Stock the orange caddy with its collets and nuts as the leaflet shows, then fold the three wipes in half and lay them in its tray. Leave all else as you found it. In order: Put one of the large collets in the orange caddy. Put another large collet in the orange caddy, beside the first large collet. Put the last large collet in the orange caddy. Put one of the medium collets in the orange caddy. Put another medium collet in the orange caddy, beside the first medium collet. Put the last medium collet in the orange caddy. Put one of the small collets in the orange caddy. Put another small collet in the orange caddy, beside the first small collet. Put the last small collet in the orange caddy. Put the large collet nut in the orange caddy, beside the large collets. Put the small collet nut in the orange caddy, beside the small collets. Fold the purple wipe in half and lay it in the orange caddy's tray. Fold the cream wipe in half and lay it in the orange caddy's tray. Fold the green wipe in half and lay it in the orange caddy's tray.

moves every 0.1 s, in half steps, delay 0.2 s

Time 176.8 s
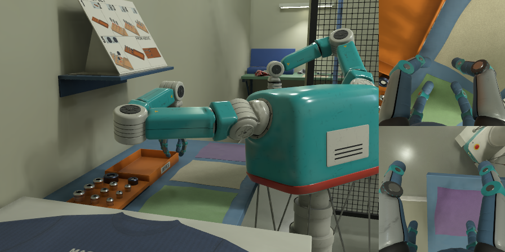C512 R594583675500600499414500448126t500427623i572500623m500572623r428500623e661503666 L487594581500600500553500585052t500533626i535500626m500468626r465500626e461554515

Lt500514496
Li509500493m500493498r489500492
Li503500497r492500494
Li503500497r494500495
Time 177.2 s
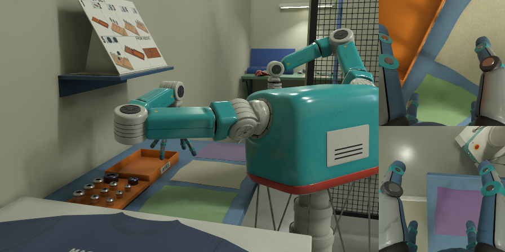C512 R594583675500600499414500448126t500427623i572500623m500572623r428500623e661503666 L486594581500600500553500585126t500571624i592500612m500430624r413500615e461554515

Ri504500498r496500498 Li502500498r496500497
Ri511500494r489500494
Ri517500490r483500490
Ri515500491r485500491
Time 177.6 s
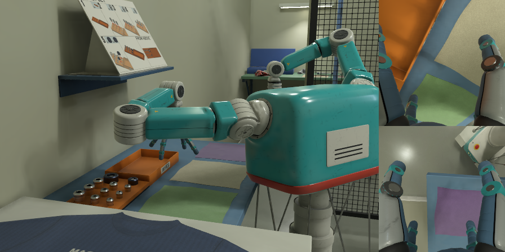C512 R594583675500600499414500448126t500427623i574500622m500572623r426500622e661503666 L486594581500600500553500585126t500573623i595500609m500428623r405500609e461554515

Ri515500490r485500490
hold
hold
hold
